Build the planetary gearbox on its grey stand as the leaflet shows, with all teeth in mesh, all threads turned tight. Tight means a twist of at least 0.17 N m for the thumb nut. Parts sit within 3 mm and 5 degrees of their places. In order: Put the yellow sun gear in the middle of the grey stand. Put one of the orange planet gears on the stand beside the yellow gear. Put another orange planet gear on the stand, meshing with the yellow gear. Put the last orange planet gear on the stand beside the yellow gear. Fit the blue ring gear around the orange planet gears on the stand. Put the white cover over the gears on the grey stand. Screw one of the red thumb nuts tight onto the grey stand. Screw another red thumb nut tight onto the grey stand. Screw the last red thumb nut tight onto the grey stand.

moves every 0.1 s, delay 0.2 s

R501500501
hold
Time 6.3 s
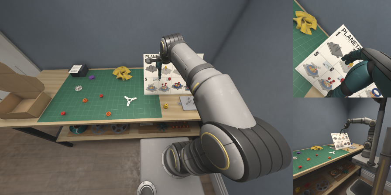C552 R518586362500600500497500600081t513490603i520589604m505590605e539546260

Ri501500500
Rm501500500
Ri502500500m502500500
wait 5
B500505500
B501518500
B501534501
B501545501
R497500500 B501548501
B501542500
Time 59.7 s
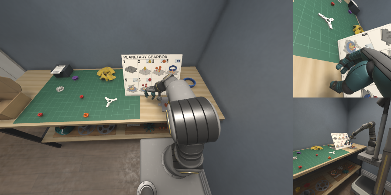C552 R501633353500600500417500556027t512519605i521559606m505559606e520549272

R432502498500490501500e470514502
R432502496500490501500e471514501
R433502493500490501500e472515500
R433501491500491501500e473516499
R433502488501491501500e474517498
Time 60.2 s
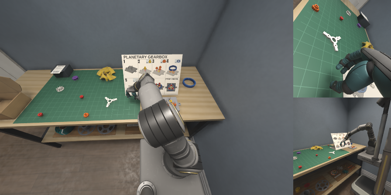C552 R470634352500600500410500543027t512519605i521559606m505559606e506555273

R433502486501491500500
R434502484500491500500
R435501482500491501500
R436501480500490501500e478521499
R437501477500490501500e477523498
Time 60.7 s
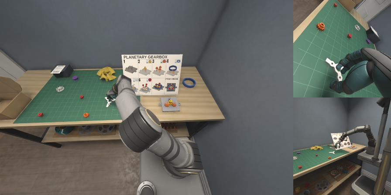C552 R440635346500600500405500531027t512519605i521559606m505559606e496563273

R437502474500490500500e477526499
R438502473500491501500e480526501
R440503472500491501500e481528503
R443504472500491501500e482530505
R455509477500493501500
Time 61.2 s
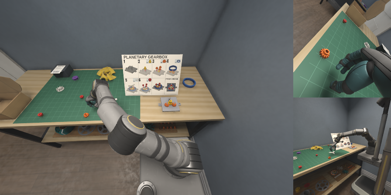C552 R412636335500600500401500516027t512519605i521559606m505559606e486575273

R469515483500494501500
R485513492
R494507497
hold
hold
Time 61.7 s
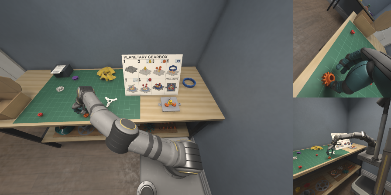C552 R399641328500600500400500508027t512519605i521559606m505559606e481583275

hold
R499508503
R497516504
R497521505
R498519503t500504500i499494500m500496500
R500512502t500506500i499492500m500494500
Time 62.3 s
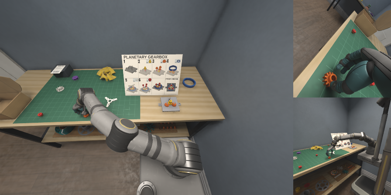C552 R398645329500600500400500508027t512519605i521559606m505559606e481586277

R500505501t500506500i500492499m500494500
Rt500505500i500492499m500494500
R501500500t500500499i500497499m500494499
Rm500494499
Rt501503499i499497499m500499499
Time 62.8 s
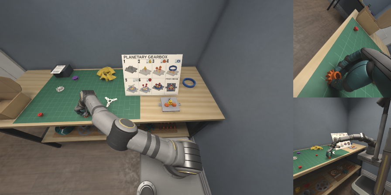C552 R397648330499600500400499508014t512524605i521550606m505551606e480587278

Rt501509498i499496499m500499499
R501498501t501508499
R506490501500499500500
R514481503
R531477507500499500500
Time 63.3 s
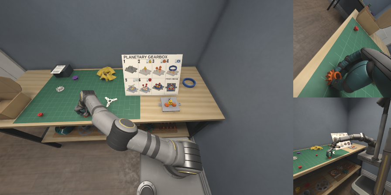C552 R398648330500600500400500508013t512524605i520550606m505550605e480587277

R547480510500499500500e516466489
R560486512500498500500e520463489
R565490513
R568493514500498499500t500507498m500498499
R568494515
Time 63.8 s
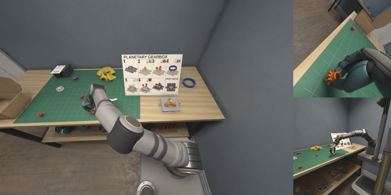C552 R417640333499600500400499506013t512524605i520550606m505550605e488572273

R568494515500498499500e525475503
R568494515i499495499e524479504
R568494514499498499500e524481505
R568494514499498499500e524483507
R568494515e523485508
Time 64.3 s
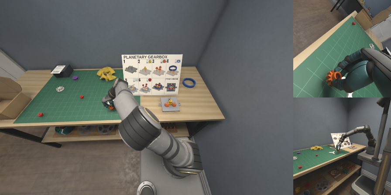C552 R446638339499600501400499503013t511525604i520550606m505551605e499561274

R568494515500498500500e522488509
R568494515e521490510
R568494514500498499500e519493511
R567494514500498499500e517495512
R567494514t502507499m500497499e514497514
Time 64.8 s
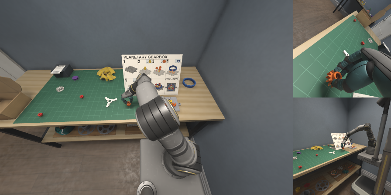C552 R476635345499600500400499501013t511525604i520550606m505551605e509555278

R567494514499498500500e512500517
R567494514e510502520
R567494515500498499500e509505523
R567494515e509507525
R567494514500498499500e511509528
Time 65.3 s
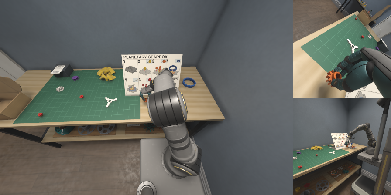C552 R505633351499600500400499498013t512525605i520550606m505550605e515555286

R566495514e513511531
R565497514500498500500e515514534
R562500513e517516534
R549506510500499500500
R534511507
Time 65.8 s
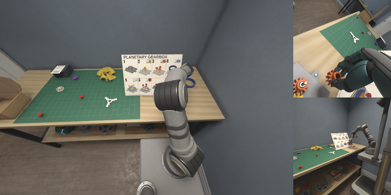C552 R534631357500600500400500495013t512525605i520550606m505550605e521560299

R518510504
hold
hold
hold
R501499500496502499500
